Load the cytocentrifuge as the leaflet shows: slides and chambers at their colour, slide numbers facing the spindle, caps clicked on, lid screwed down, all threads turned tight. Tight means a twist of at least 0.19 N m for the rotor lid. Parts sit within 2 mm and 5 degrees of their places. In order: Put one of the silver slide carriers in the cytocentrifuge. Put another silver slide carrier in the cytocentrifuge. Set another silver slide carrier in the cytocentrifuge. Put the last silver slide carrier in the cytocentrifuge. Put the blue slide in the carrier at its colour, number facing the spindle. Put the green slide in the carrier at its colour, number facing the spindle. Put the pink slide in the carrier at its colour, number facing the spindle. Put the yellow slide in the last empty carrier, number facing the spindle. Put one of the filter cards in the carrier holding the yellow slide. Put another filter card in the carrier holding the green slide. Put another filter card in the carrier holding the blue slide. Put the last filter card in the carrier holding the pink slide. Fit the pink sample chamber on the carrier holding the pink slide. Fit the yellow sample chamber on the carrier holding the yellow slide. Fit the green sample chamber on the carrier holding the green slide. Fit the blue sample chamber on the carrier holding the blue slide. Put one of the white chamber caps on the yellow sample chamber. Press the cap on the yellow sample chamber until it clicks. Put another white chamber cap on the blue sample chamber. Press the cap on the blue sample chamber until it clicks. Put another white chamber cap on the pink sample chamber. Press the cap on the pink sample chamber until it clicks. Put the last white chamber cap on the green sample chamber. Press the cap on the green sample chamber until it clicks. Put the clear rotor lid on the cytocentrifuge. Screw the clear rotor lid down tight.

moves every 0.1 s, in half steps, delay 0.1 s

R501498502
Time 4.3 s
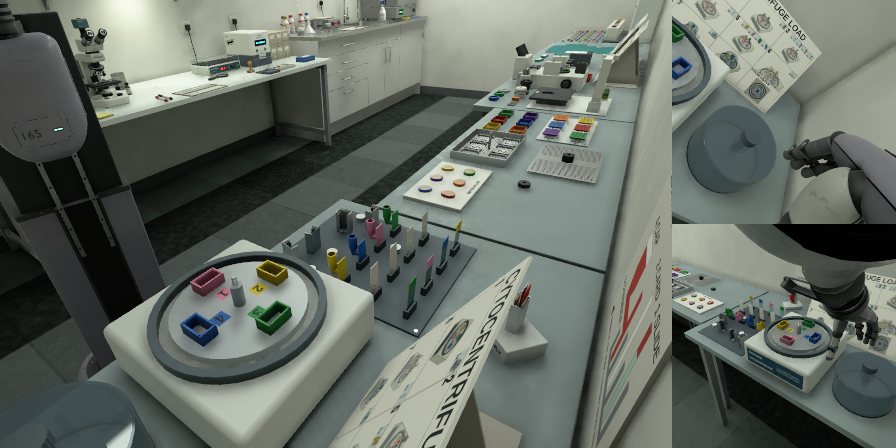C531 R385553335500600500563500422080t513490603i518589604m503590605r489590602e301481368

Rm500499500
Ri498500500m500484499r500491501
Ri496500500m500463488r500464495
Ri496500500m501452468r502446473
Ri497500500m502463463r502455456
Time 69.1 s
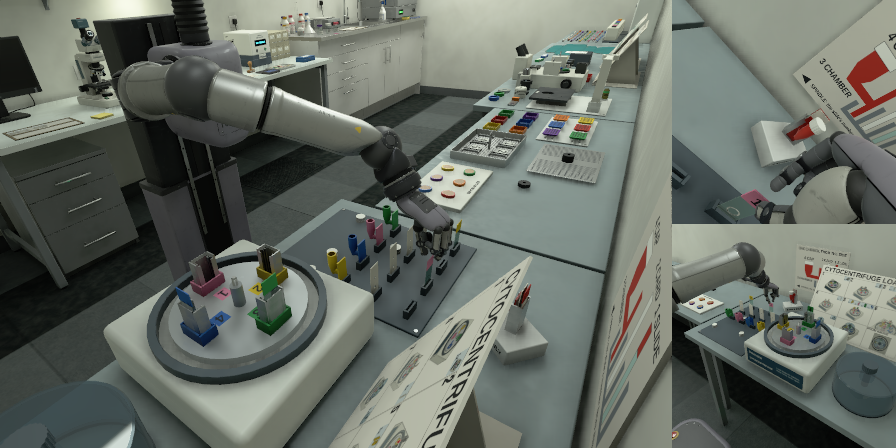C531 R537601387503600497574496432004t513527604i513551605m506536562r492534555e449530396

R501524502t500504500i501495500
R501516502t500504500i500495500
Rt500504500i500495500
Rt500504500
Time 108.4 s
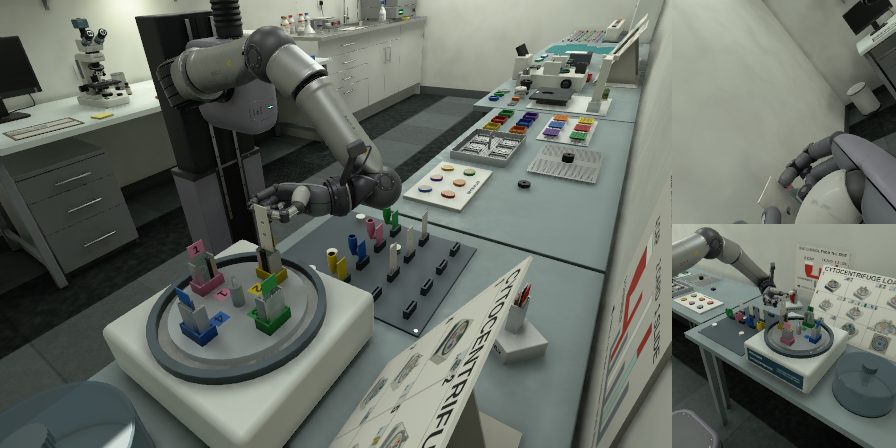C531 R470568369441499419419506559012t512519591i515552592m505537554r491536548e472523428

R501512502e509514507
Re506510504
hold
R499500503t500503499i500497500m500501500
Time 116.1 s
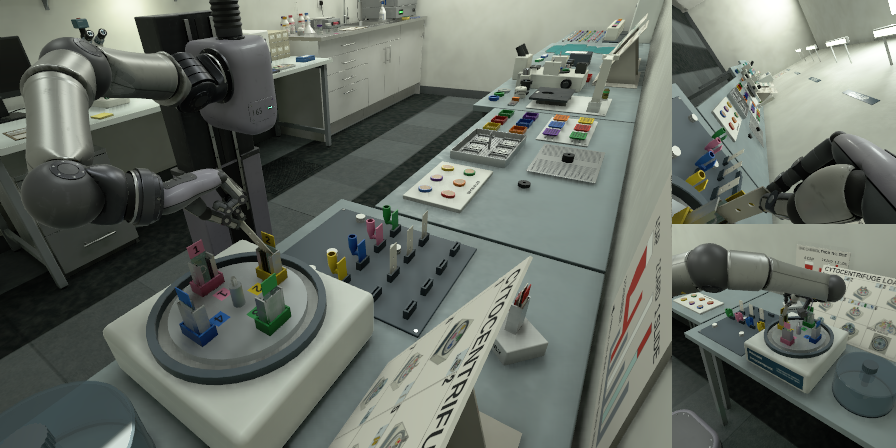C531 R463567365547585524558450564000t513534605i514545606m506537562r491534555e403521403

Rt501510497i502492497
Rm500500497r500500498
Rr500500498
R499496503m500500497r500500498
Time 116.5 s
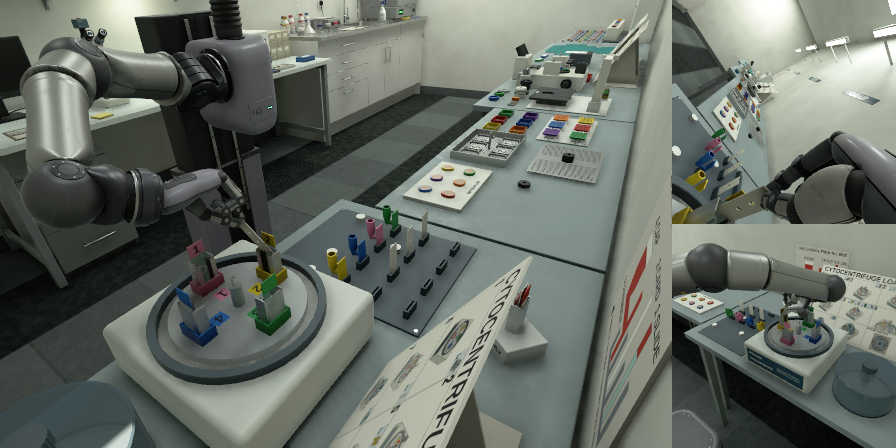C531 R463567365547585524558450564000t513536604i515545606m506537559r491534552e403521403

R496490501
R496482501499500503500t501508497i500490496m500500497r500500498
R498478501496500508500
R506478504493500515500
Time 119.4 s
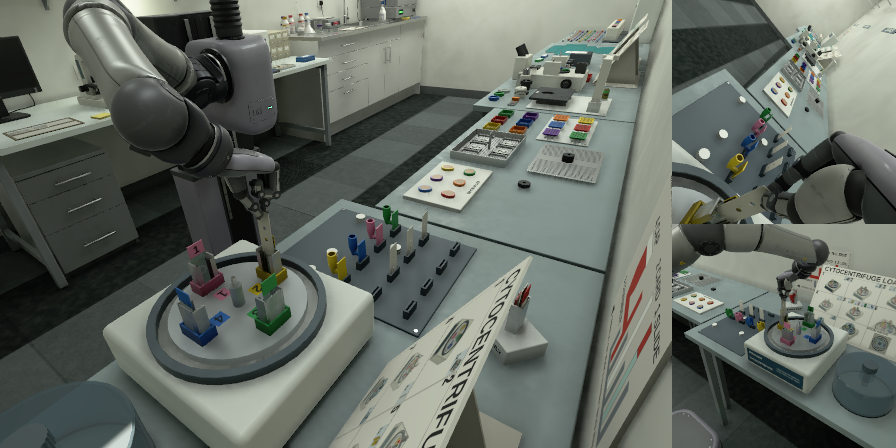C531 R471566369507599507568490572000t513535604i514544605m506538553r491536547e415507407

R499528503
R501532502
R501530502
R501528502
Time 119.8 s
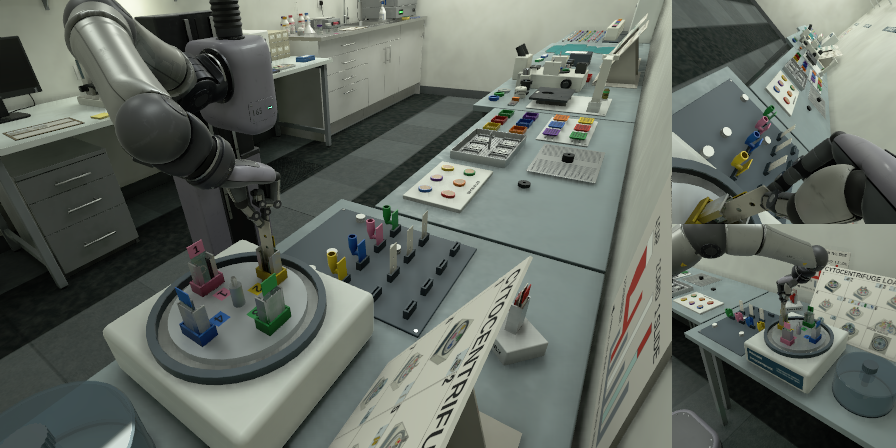C531 R471571369507599507568490572000t513535604i514544605m506538553r491536547e415508406

R501518502
hold
hold
hold
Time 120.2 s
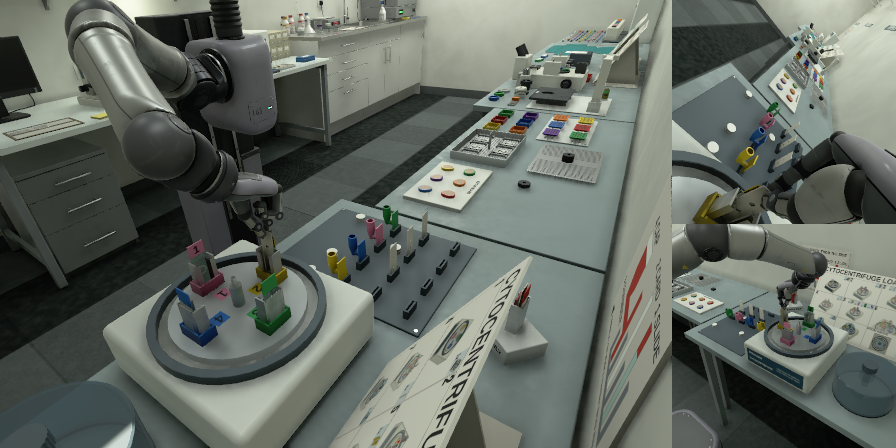C531 R471574369507599507568490572000t513535604i514544605m506538553r491536547e416510405

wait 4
Ri501491497r500501500
hold
hold
Rt501505498i501495498
Rt500501500i500499500r500499500
Rt500499500i500502500
Rt500497500i500503500
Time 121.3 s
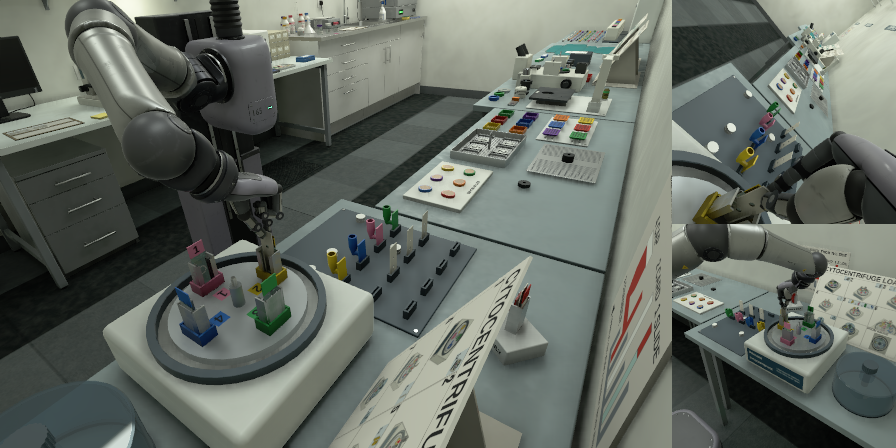C531 R471574369507599507568490572000t513535605i514545606m506538553r491536547e416510405

R499492503t500496499i499504499
R499482503t500492500i499508500m500500502r500500502
R501466502t500490500i499509500m500499504r500499504
R501454504t500492500m500497505r500498506
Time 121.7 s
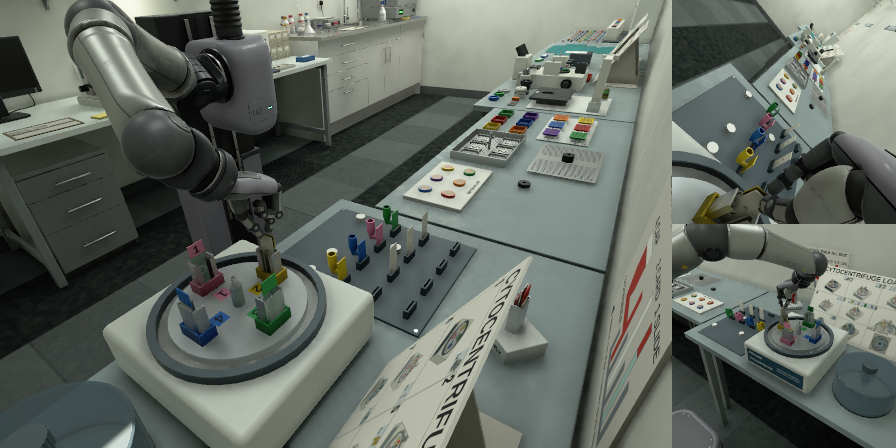C531 R471573369507599507568490572000t512531604i513549605m506538553r491536547e415510406

R501452504m500500504r500498506
R499458503m500501504
R499472503m500500504r500500503
Rm499500504
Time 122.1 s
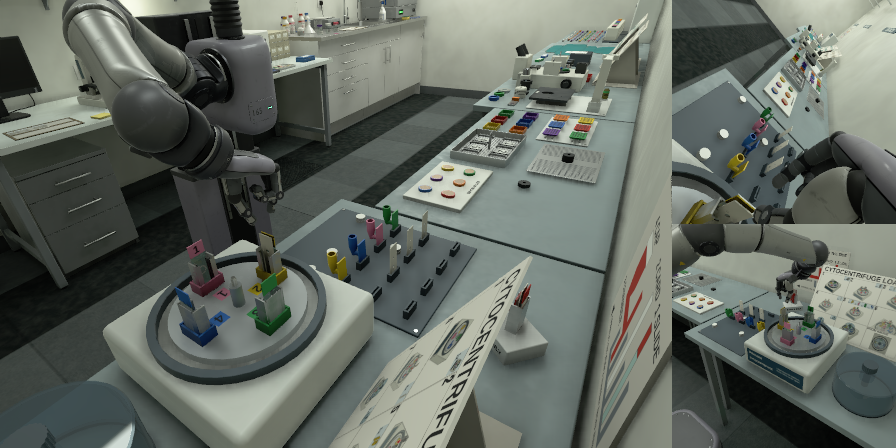C531 R471566369507599507568490572010t512523604i513556605m506537558r491533554e415507407

hold
hold
hold
R501498502 B500499500
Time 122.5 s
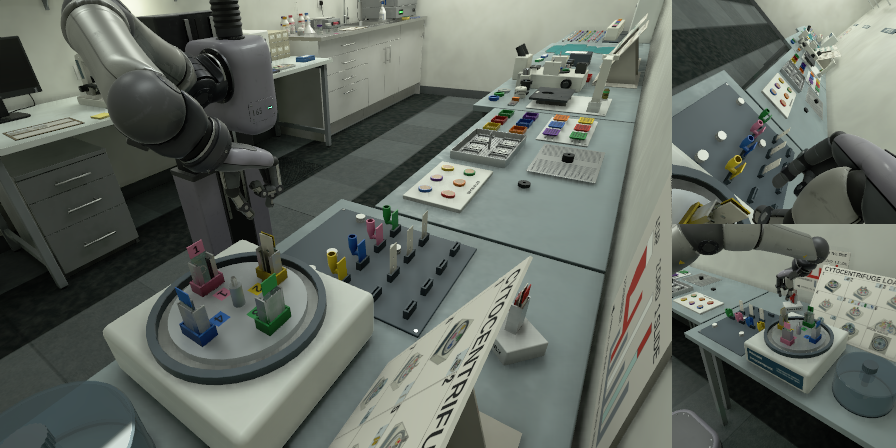C531 R471564369507599507568490572011t512523604i513556605m505537562r491534555e415506407

B500491500
B500476500
B500461500
B500452499
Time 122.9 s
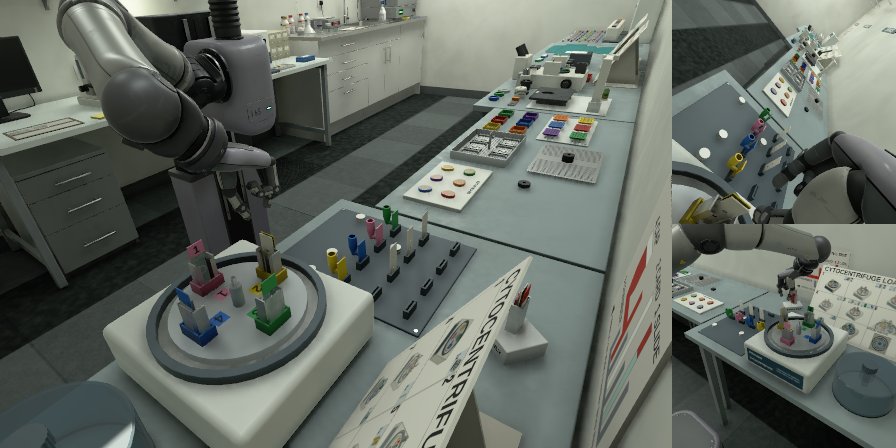C531 R469564367507600507568490572011t512523604i513556605m505537562r491534555e412507404

B500452499
B500461499
B500476500
hold
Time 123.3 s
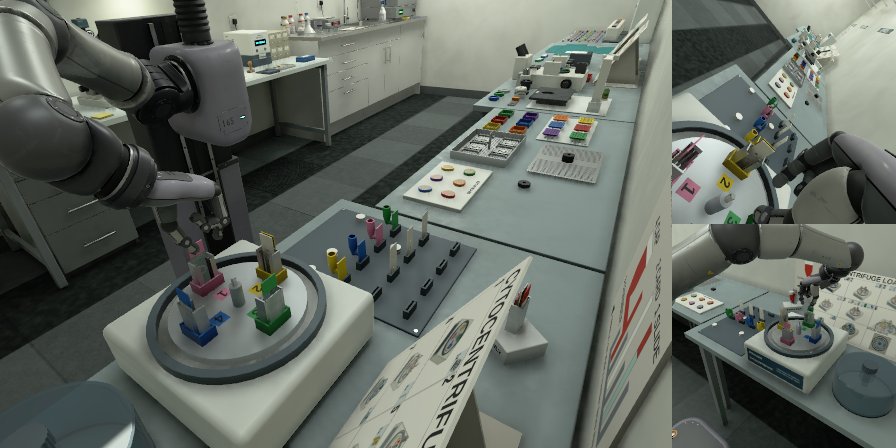C531 R456565348508599508569489572011t512523604i513556605m505537562r491534555e401507388

hold
hold
hold
hold
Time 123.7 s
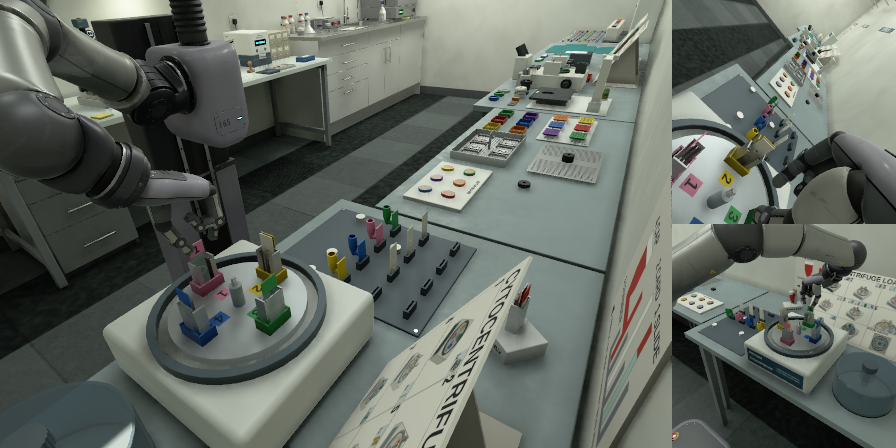C531 R456564349507600507568490572011t512523604i513556605m505537562r491534555e400506386

hold
hold
hold
hold
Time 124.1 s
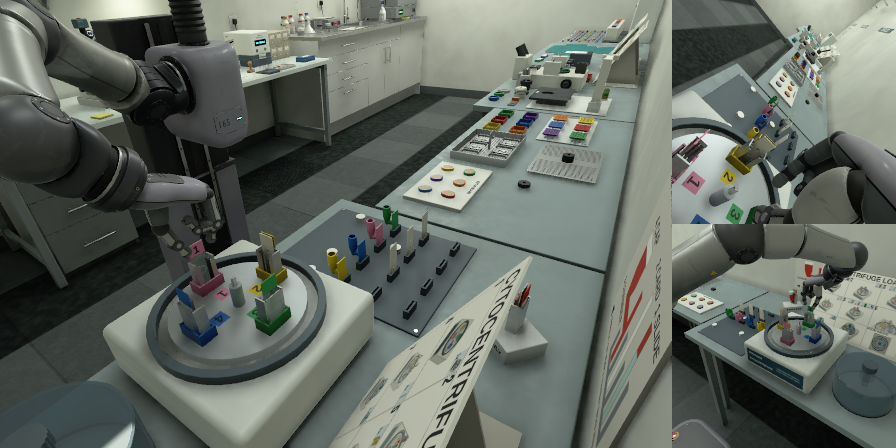C531 R455565348507599507569490572011t512523604i513556605m505537562r491534555e400506386

hold
hold
Re482518492
Re469532486
Re462542482
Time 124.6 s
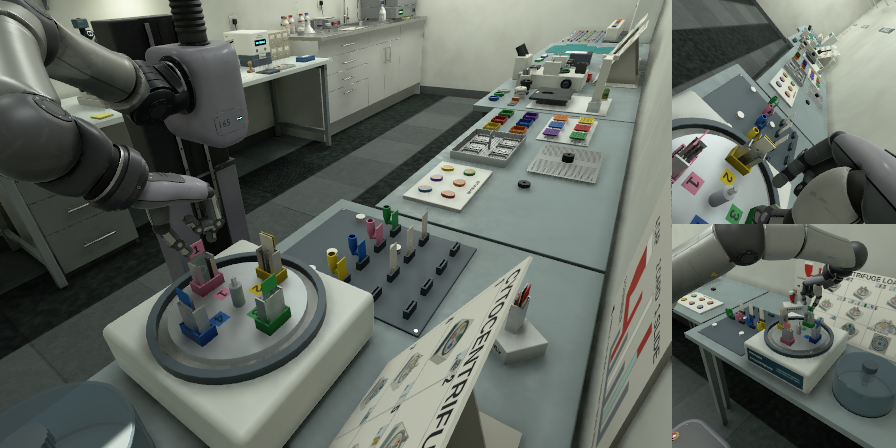C531 R455564348507599507568490572011t512523604i513556605m505537562r491534555e399507386

Re466544483
Re471544485
Re476546486
Re478546487
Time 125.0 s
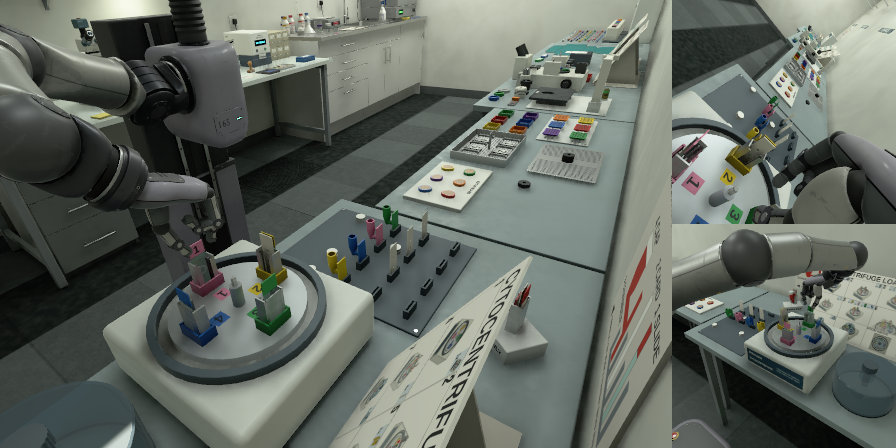C531 R455564348507599507568490572011t512523604i513556605m505537562r491534555e393514383

Re481544490
Re488542490
Re490540491
Re493538492
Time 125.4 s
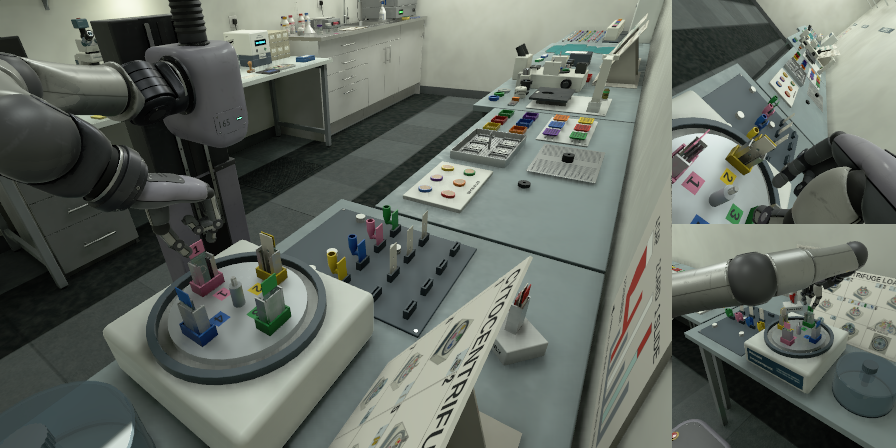C531 R455564348507599507568490572011t512523604i513556605m505537562r491534555e390522381

hold
hold
Re499510498
hold
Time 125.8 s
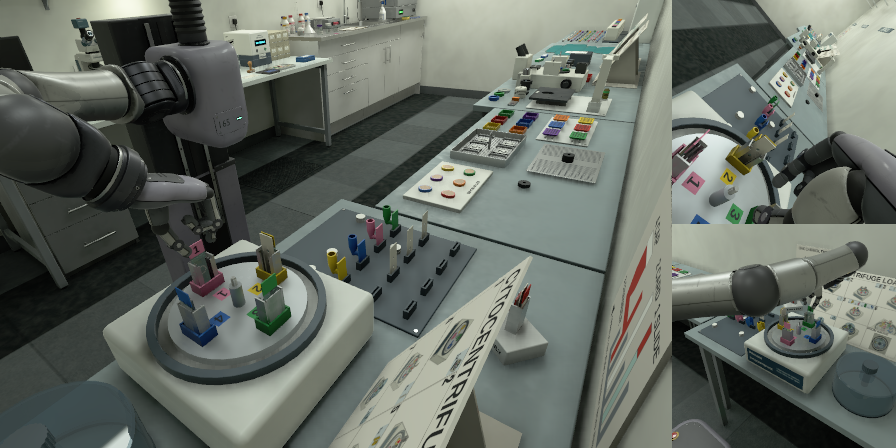C531 R455564348507599507569490572011t512523604i513556605m505537562r491534555e389527380

hold
hold
R501496504
R507486508500504500500
R517478517500508500500
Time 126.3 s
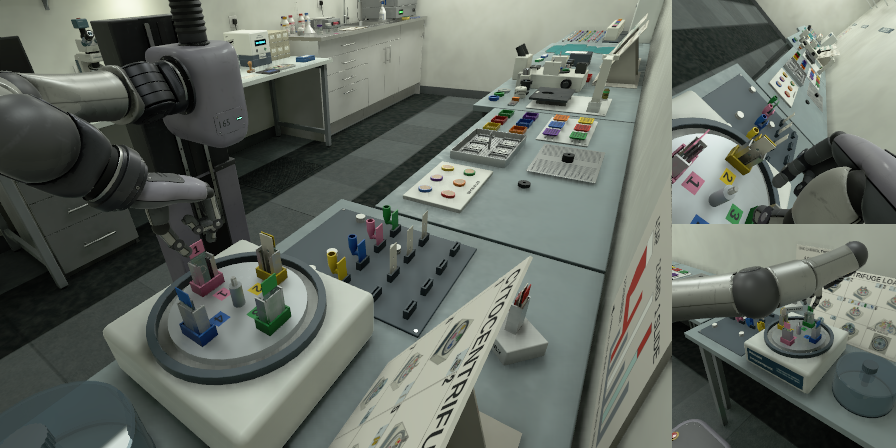C531 R455564348507599507569490572011t512523604i513556605m505537562r491534555e389528380

R540486539499520503500
R564500559499532503500
R590516582499546503500
R606522597501554502500
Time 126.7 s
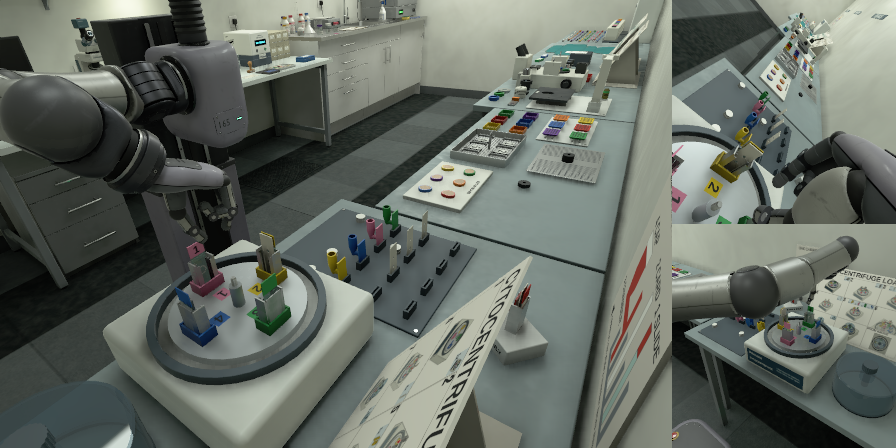C531 R461563353507600506576491565011t512523604i513556605m505537562r491534555e387527380

R615526605501558502500
R618528608500560500500
R618530608500560500500e547464500
R618534608500558500500e570446504
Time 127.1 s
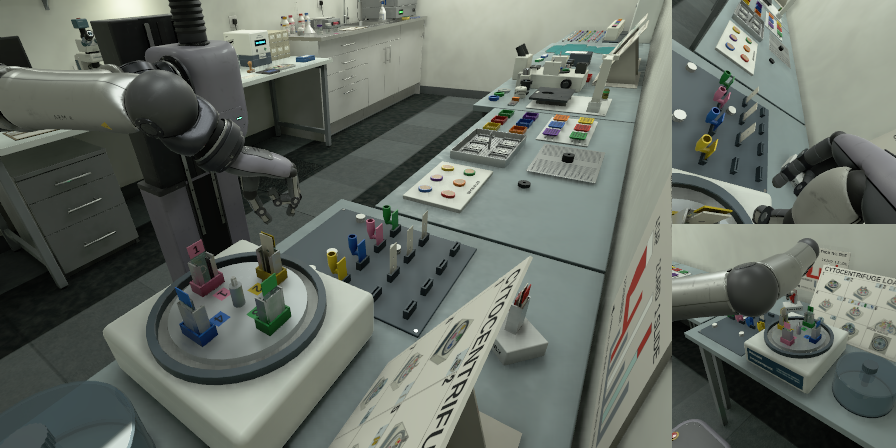C531 R480567370506600504593493536011t512523604i513556605m505537562r491534555e387525381

R616538607499556498500e597430514
R613542604499556498500e622410532
R609544601499554498500e642408550
R606546597499554498500e656426564
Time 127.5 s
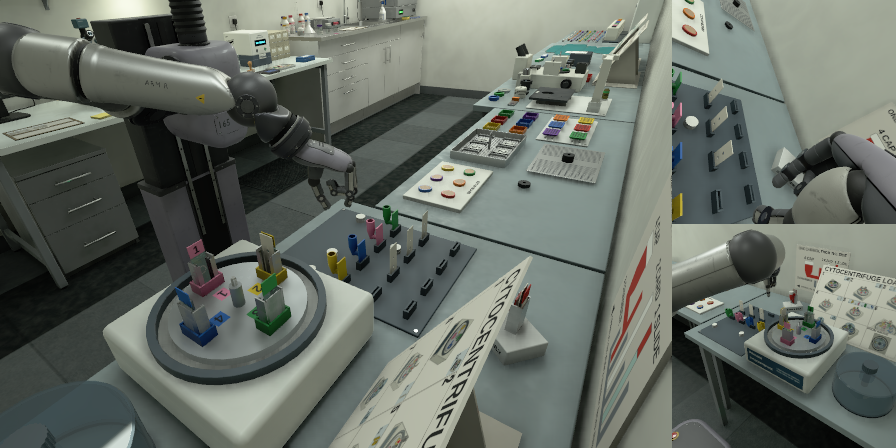C531 R500574387506600501600494502011t512523604i513556605m505537562r491534555e402513383

R606552597499554498500e659460567
R609556599499554498500e660496571
R611560600499556496500e658524576
R611560600499556496500
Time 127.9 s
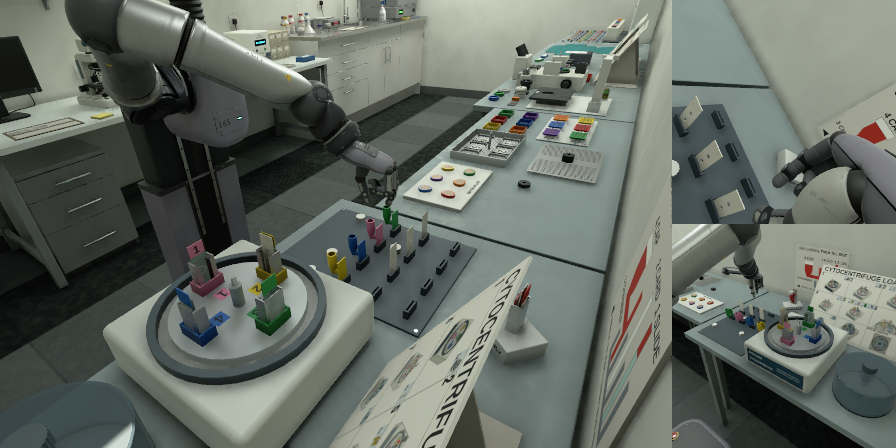C531 R518583404505600499595494471011t512523604i513556605m505537562r491534555e429504394

R603556596499554496500
R594552587499548496500
R570544568501536496500
R545538547501524497500
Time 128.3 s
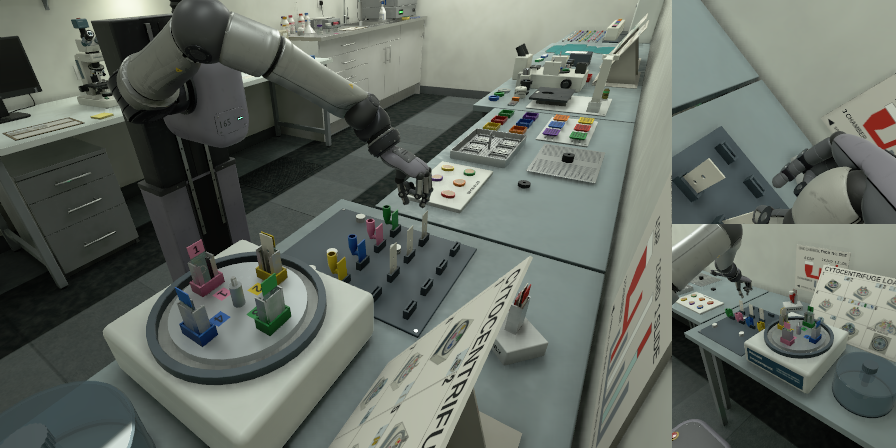C531 R537593420506600496581493442011t512523604i513556605m505537562r491534555e454512410

R522526526499514498500
hold
hold
R500500500
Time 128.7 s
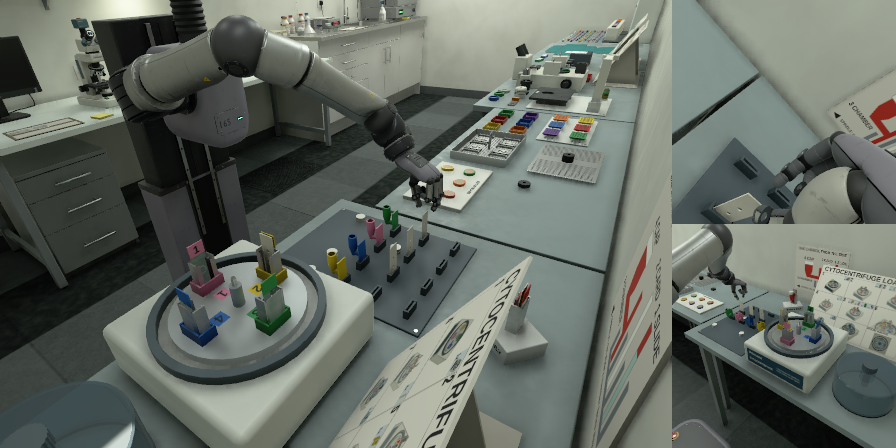C531 R543598426506600495574492434011t512523604i513556605m505537562r491534555e462518418

hold
Rt500501500i500498500
R498504501t500504500i500495500
R498512501499500498500i500494500
R498520501t500504500i500494500
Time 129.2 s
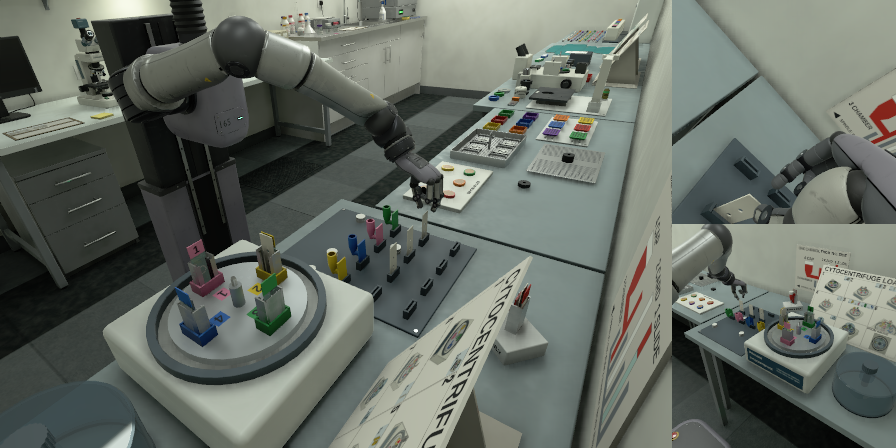C531 R543599426507600495574492433007t513525604i513553606m505537562r491534555e462519418

R498524501t500504500i501494500e506518498
R498518501i501494500e502516495
Rt500504500i501494499
Rt500504500i501494499
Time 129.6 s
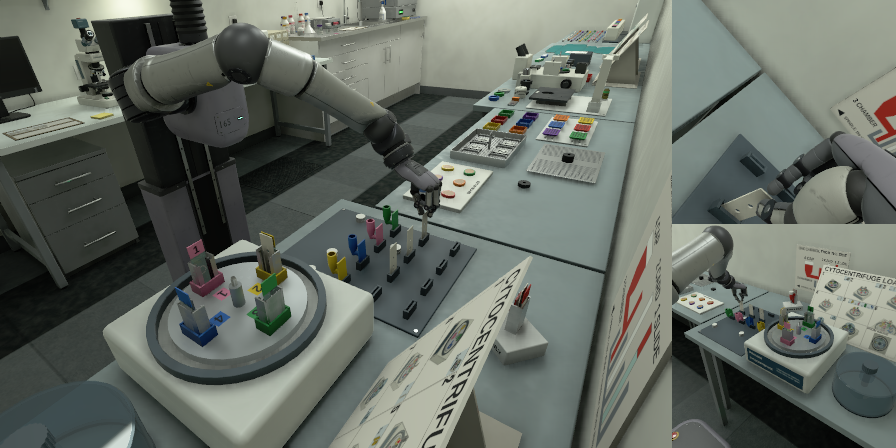C531 R543603426507600495574491433000t513529604i514547606m505537562r491534555e463521418

R499500503t500504500
Rt500504500i500498500
Rt500501500
Rt501505498i501494498m500500499r500500499
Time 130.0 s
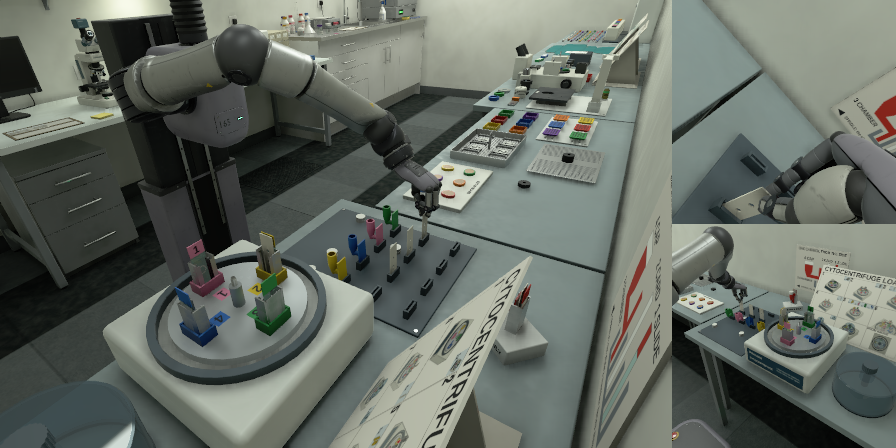C531 R543603426507600495574491433000t513532605i514544606m505537562r491534555e463522417

Rt501505498i501493497m501500497r500500497
Rt501508498i502492497
Rm500500497
R498486501i501493498m500500497r500500498
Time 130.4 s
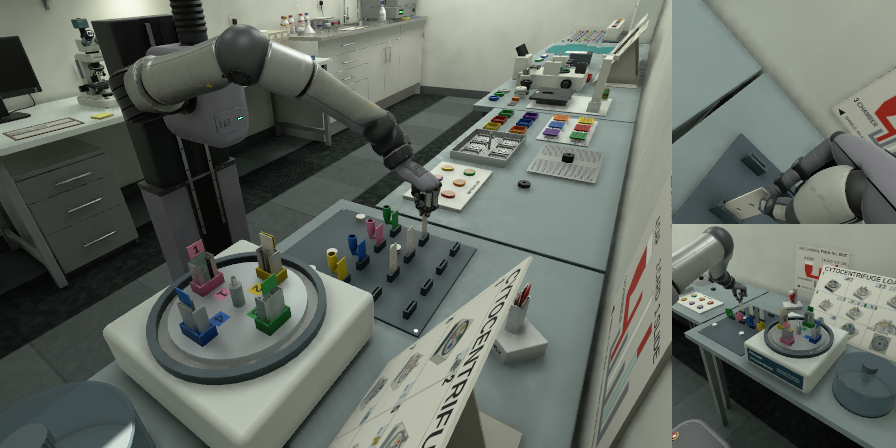C531 R543603426507600495574491433000t513533604i515542605m506537560r491534553e463522418

R500468500r500500498
R500444500i500492497m500500497r500500498
R498422501
R484404487m500500498r500501498
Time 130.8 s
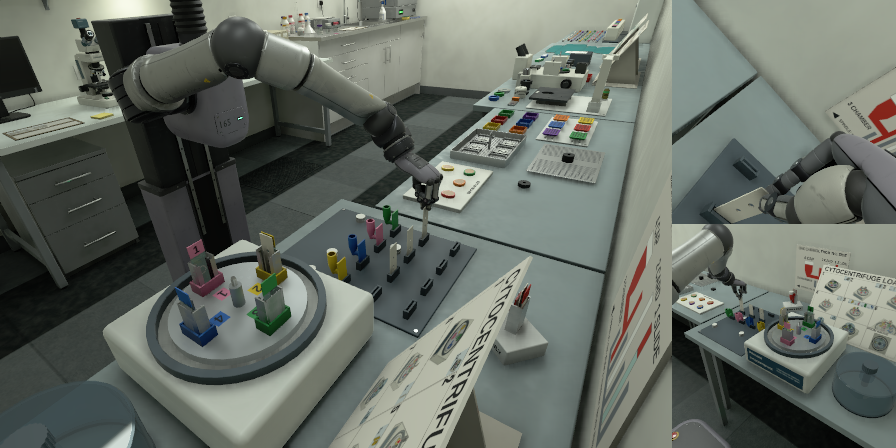C531 R543597426507600495574491433000t513533605i514542605m505537556r491534551e462519417

R465392464e446434462
R445394437e424432445
R427404418e408438436
R418416409501500502500e399448433
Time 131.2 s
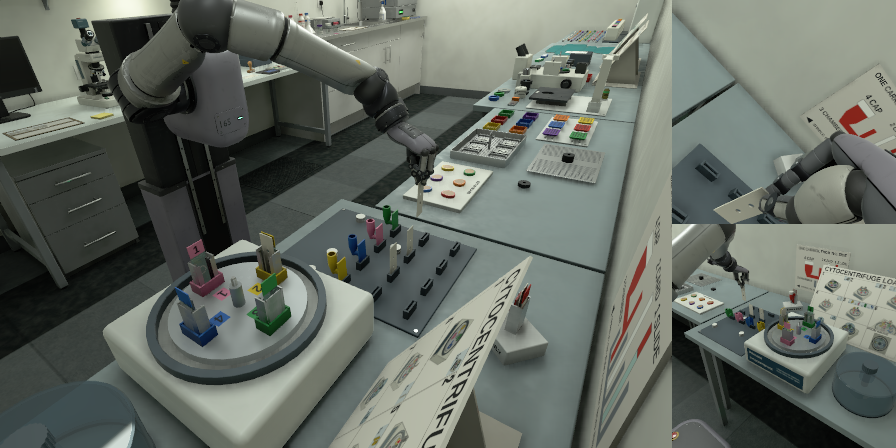C531 R537580418507600495574491433000t513533605i514542605m505537555r491535549e453508412

R414422404e391458436
R413428402e388468439
R412432400e384478445
R409440397e383490449
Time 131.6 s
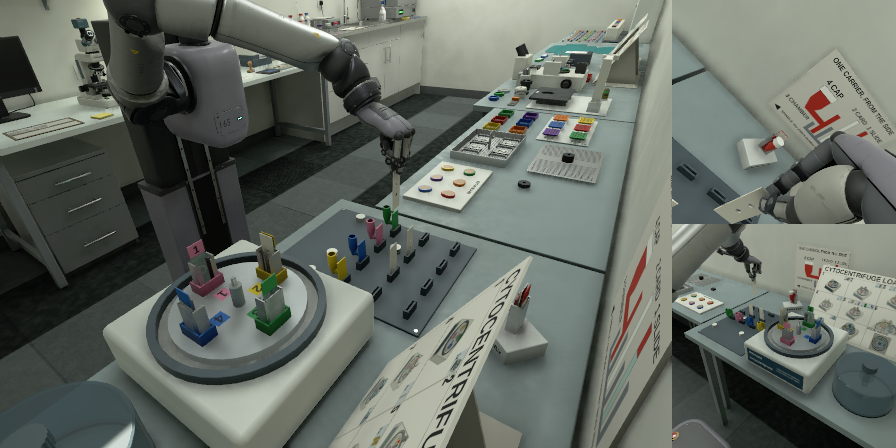C531 R522566401507600495574491433000t513533605i514542605m505537555r491535549e435500401

R406446396e384500455
R406456394501502502500e385512459
R405462392e386524463
R404474390e392536467
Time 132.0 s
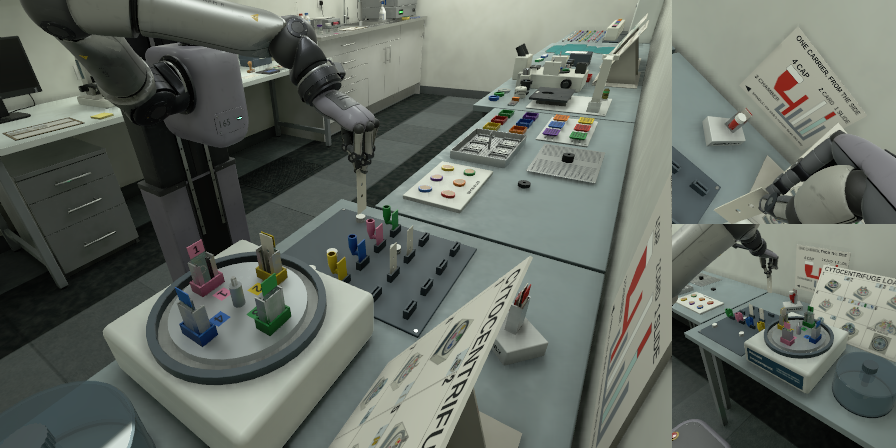C531 R508558385507600495574492433000t513533605i514542605m505537555r491535549e414499392

R404482388e396544472
R402492389499500503500e402552476
R402496389
R408504395
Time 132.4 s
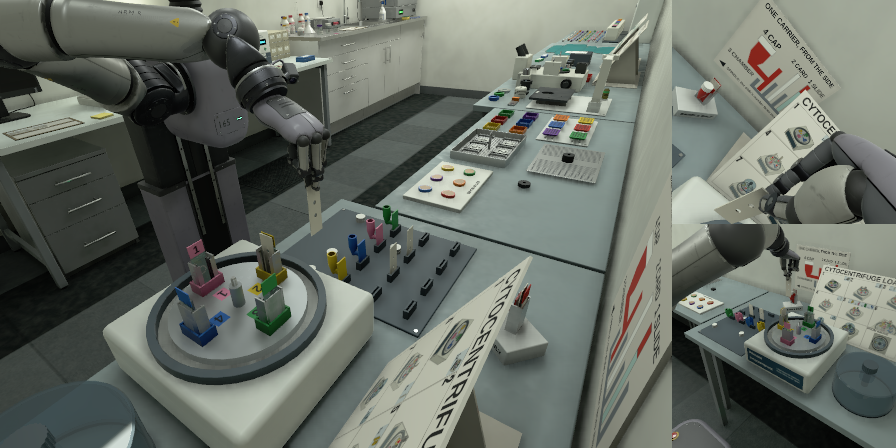C531 R489554363506600495574492433000t513533605i514542605m505537555r491535549e395506387

R416510405501500502500
R438522431
R464534460
R486530484
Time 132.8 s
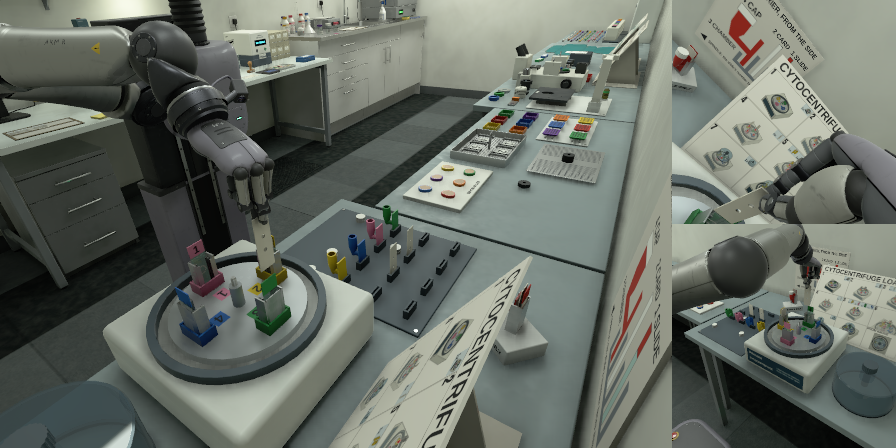C531 R475557347506600496574493433000t513533605i514542605m505537555r491535549e383515385

R497518497
hold
hold
hold
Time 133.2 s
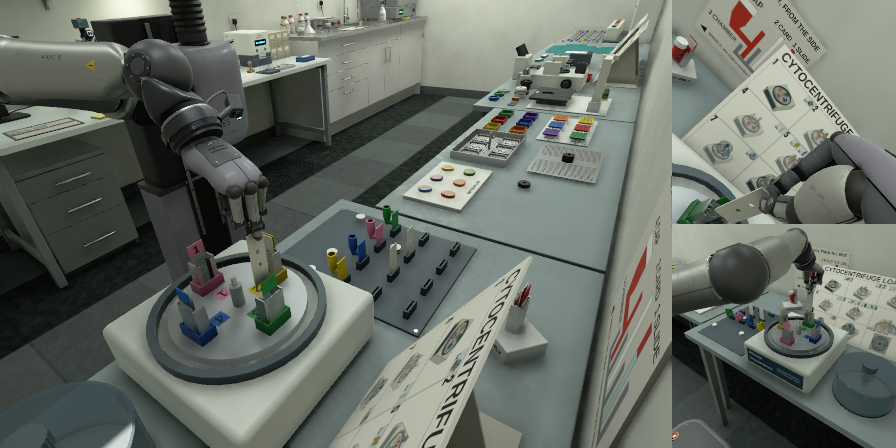C531 R474560346505600496574493433000t513533605i514542605m505537555r491535549e382517384

R504506499
R508512497499502498500
R509516497
R508516497499502496500
R504516499
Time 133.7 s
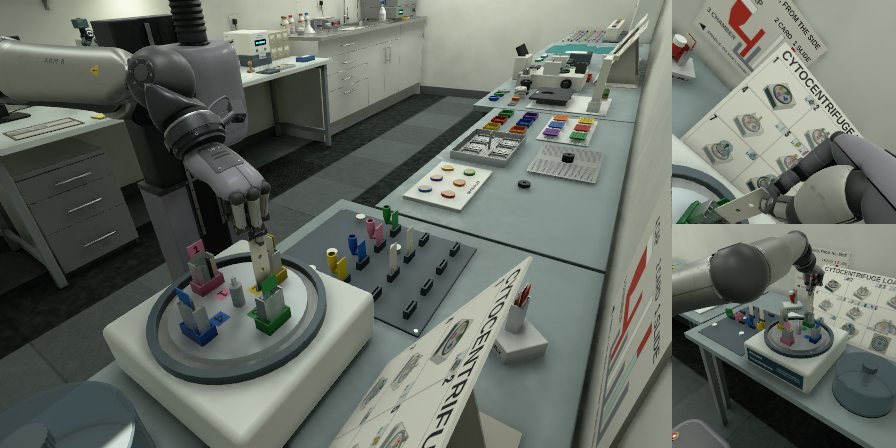C531 R475562345506600496573493433000t513533605i514542605m505537555r491535549e383517384

R501516502
R501514502
R501514502
hold
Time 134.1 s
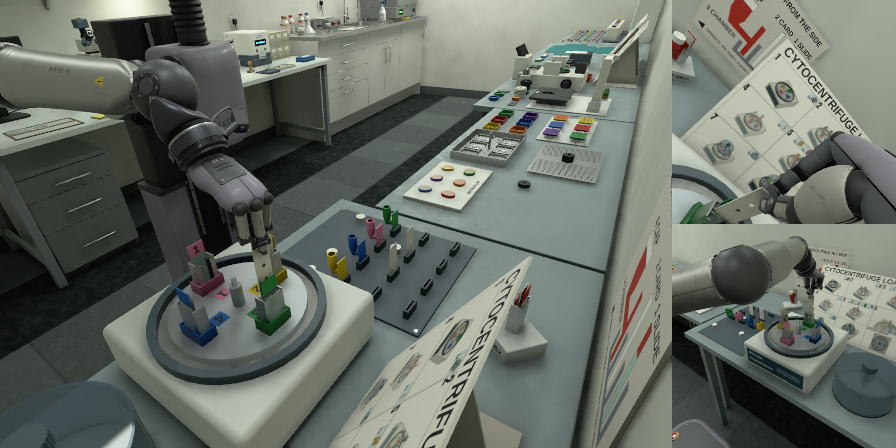C531 R475565345507600495573492432000t513533605i514542605m505537555r491535549e383518384

R501504502
hold
hold
hold
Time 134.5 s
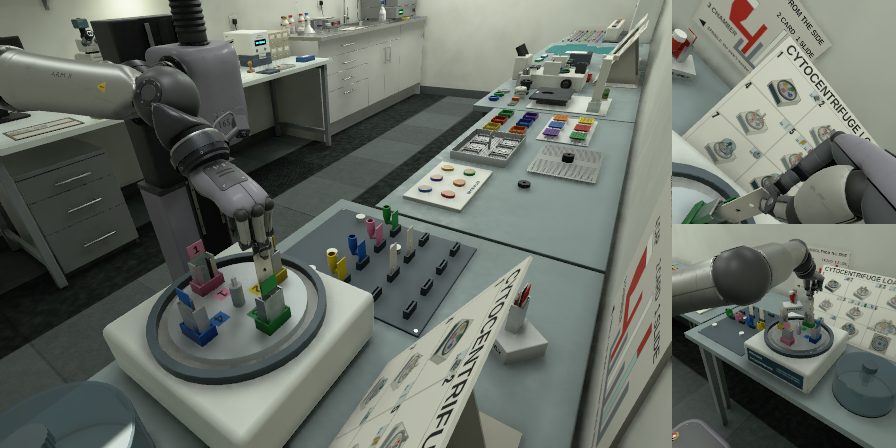C531 R475566345507600495573492432000t513533605i514542605m505537555r491535549e383518384

R501508502
R501520502
R501530502
R501532502e501514496
R501530502e501514496
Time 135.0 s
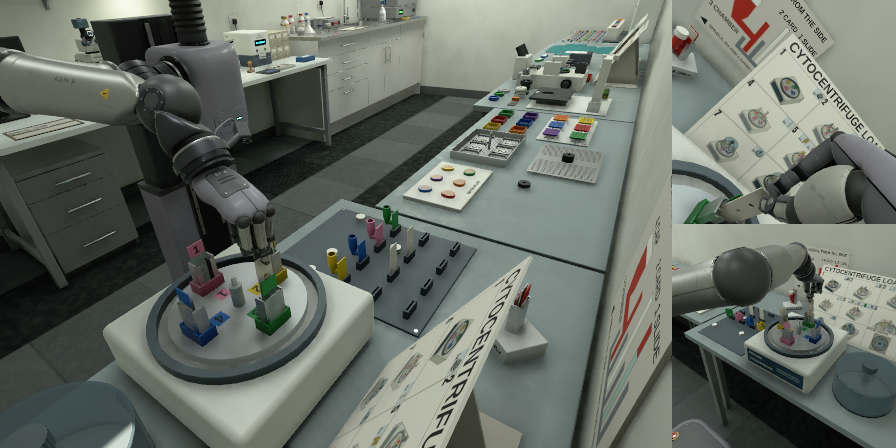C531 R475568345507600495573491432000t513533605i514542605m505537555r491535549e383519383

R501526502e501512496
R501518502498498501500
hold
R501502504
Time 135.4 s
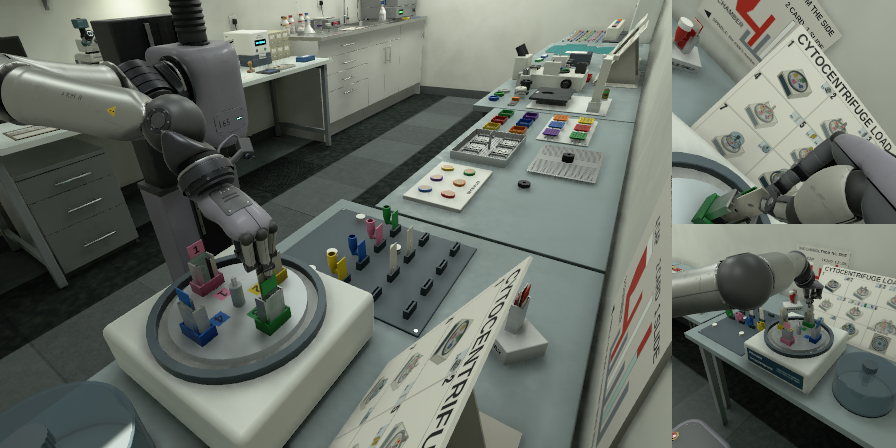C531 R475574344507600495573492432000t513533605i514542605m505537555r491535549e383521383

hold
hold
R501500502500502500500t501506498i501495498r500501499
Rt500502499i500498499r500501500
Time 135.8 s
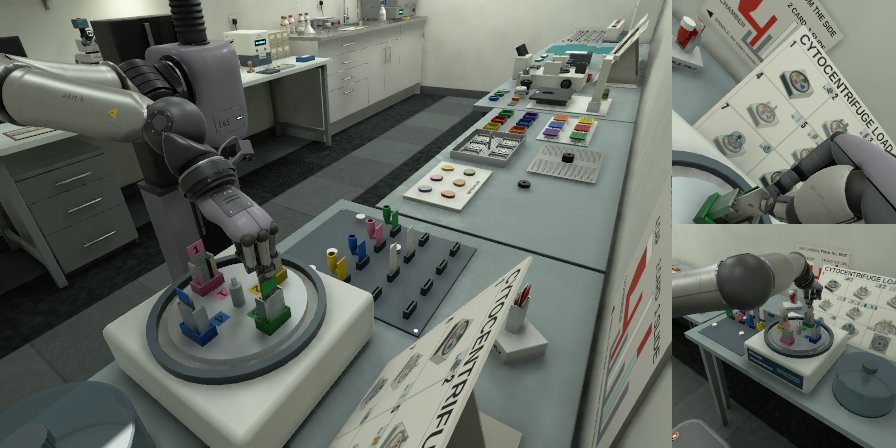C531 R475574345507600495574491433000t513533605i514542605m505537555r491535549e383521383

Rt500499500i500501500r500499500
R501496502500502500500t500498500i500502500r500499501
R501482502500500500500t500497500i499503500
R504468505500498500500t500496500i499504500
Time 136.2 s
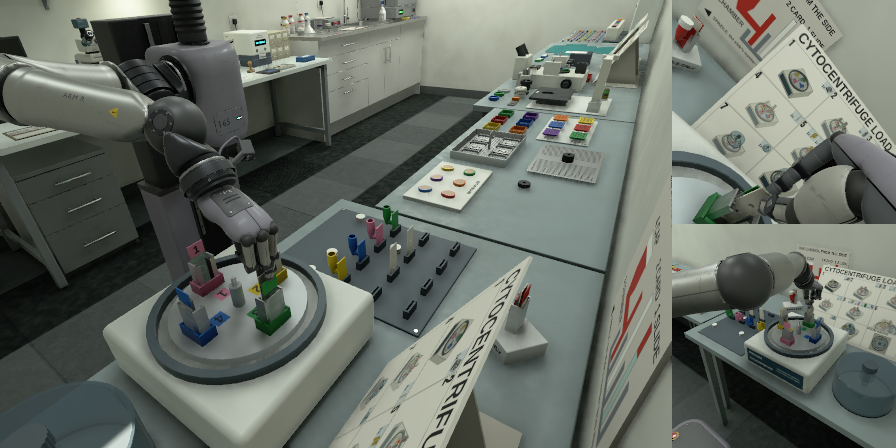C531 R475574345507600495573491432000t512531605i514544605m505537555r491534549e383521383

R522474526t500490500i498512500m500500502r500500503
R545494552t500493500i499510500m500500503r500499504
R569520579m500500504r500499505
R586540594m500501503e585466499
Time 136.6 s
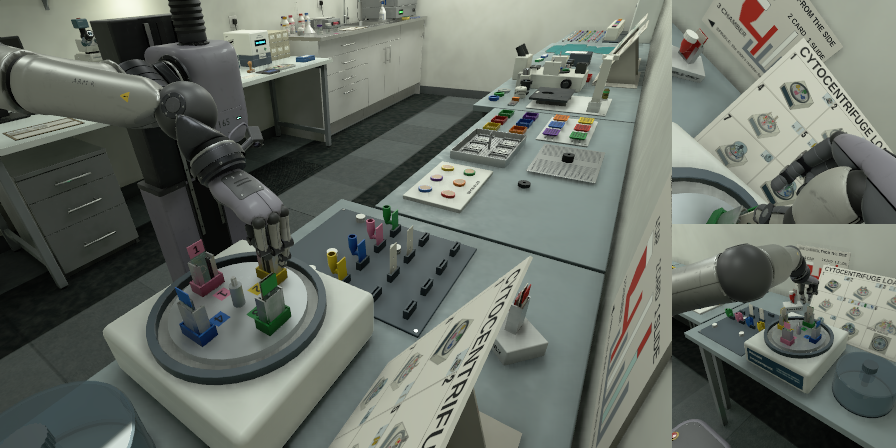C531 R480571350507600495573491433009t512523605i513554605m505537557r491534552e385518383

R594552604m500501503r500500502e603472501
R595556608m500500502e612482504
R596556610m500500502r500500501e620490509
R596556610502502499500e625498516
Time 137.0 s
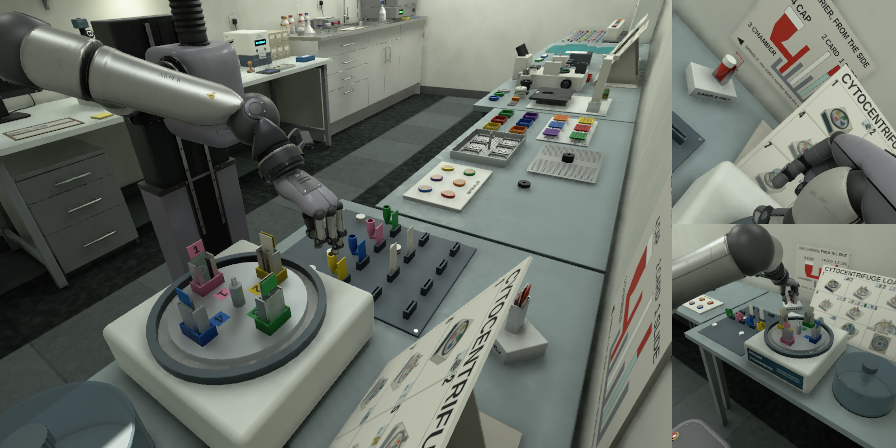C531 R496580367506600494573492433011t512523605i513555605m505537560r491534555e402513383

R596556610m500500501e628506523
R595556608e626516530
R588552602m500499501
R579548593
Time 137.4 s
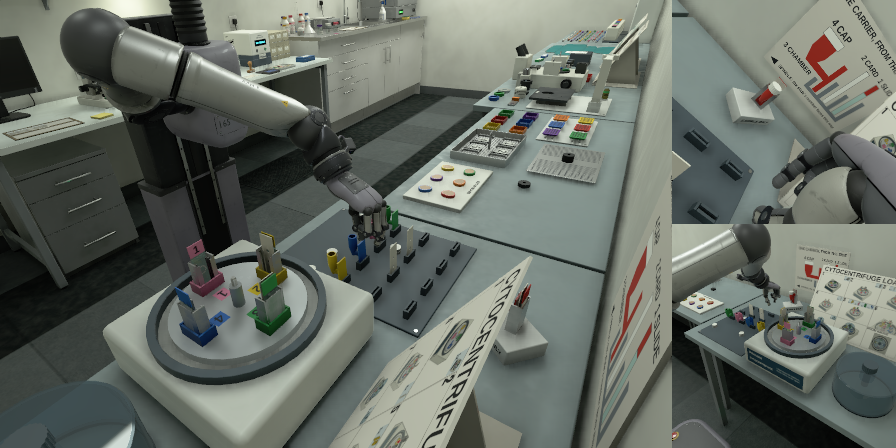C531 R512590386506600495573492432011t512523605i513555605m506537561r491533555e424513387

R557542569
R538534546
R518522521
hold
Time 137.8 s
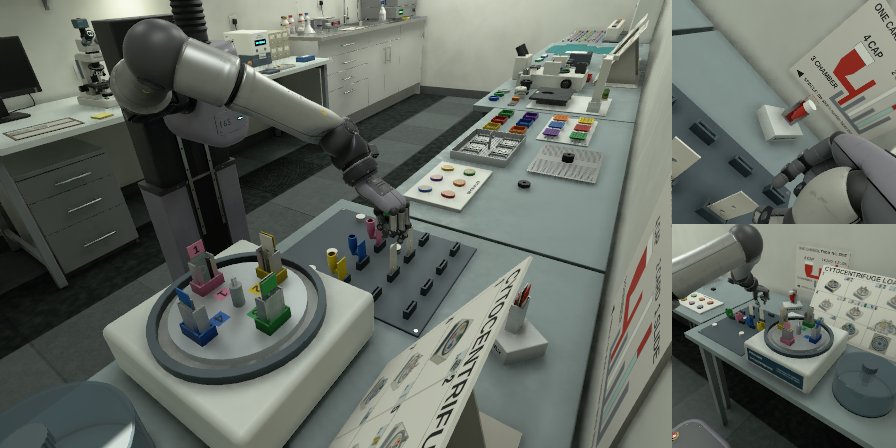C531 R522598397506600495573492432010t512523605i513555605m506536562r491533555e439517393

hold
R499498503
hold
R499498503
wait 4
R499508503500498500500t500506500i500496500
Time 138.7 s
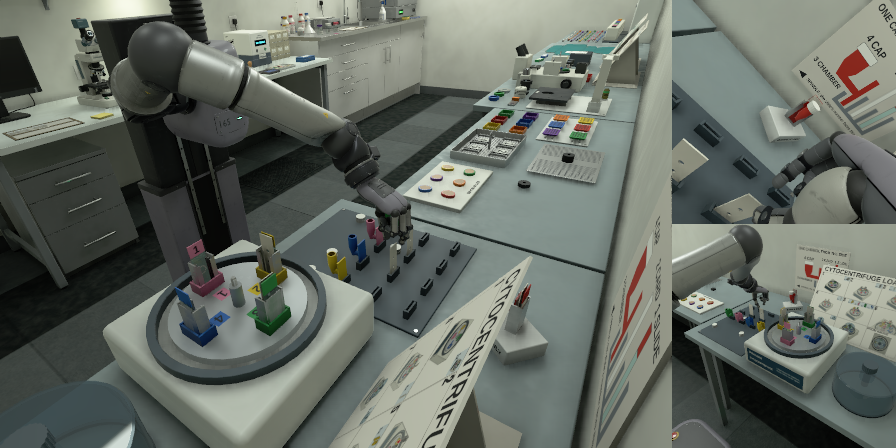C531 R523599397507600495573492432010t512523605i513555605m506536562r491533555e441518393

R497516503497496499500
R497524503i500495500
R499522503t500505500i500495500
R501516502t500505500i500495500
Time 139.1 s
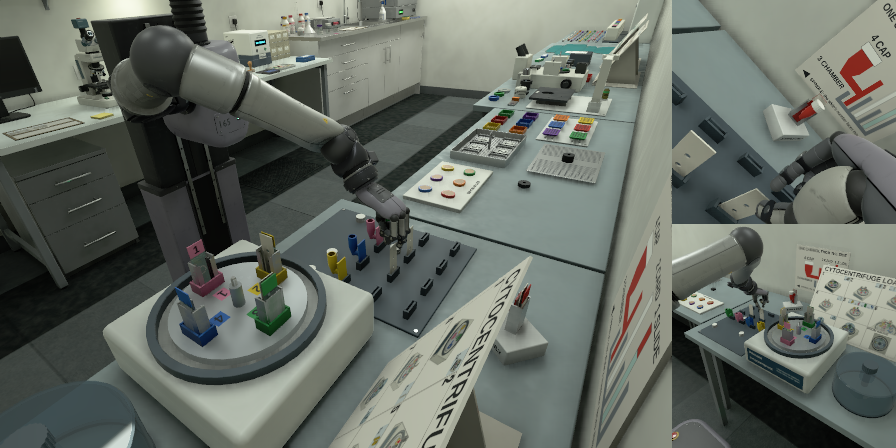C531 R522601397507600495574491433003t512528605i513552605m506536562r491533555e441519393

Rt500505500i501495500
Rt500505500i501495500
R499498503t500505500i501495500
Rt500503499i500497499
